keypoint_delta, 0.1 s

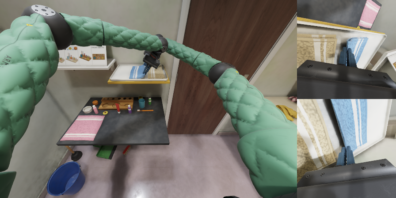R -29 296 878, -50 87 4, -87 -50 -1, 4. L -27 295 695, -50 86 5, -87 -50 -1, 4. Base. Head -9 37. Camera 709, 0 62 79, 100 0 0

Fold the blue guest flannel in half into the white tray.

R508512500495497499503502499 L508512499503501501495497501 B500500500
